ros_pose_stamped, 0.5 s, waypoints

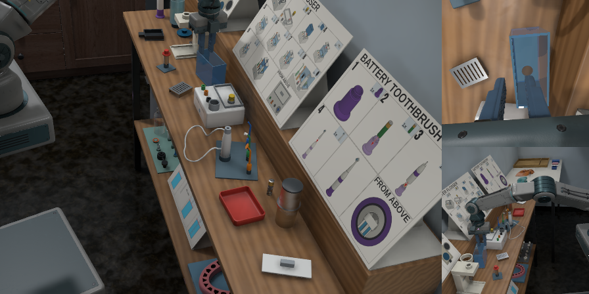R 711 -6 925, 0 0 -100, 100 -6 0, 23. Base. Camera -163 -1330 1811, 46 63 -63, 84 -54 8
pose: {position: {x: 0.7113, y: -0.0059, z: 0.9251}, orientation: {x: -0.729, y: -0.685, z: 0.001, w: 0.000}}
gripper: {position: 0.0227}
base: {forward: 0.0000, left: 0.0000, turn_left: 0.000}

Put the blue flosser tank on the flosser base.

pose: {position: {x: 0.7105, y: -0.0049, z: 0.8744}, orientation: {x: -0.728, y: -0.685, z: 0.001, w: -0.004}}
gripper: {position: 0.0222}
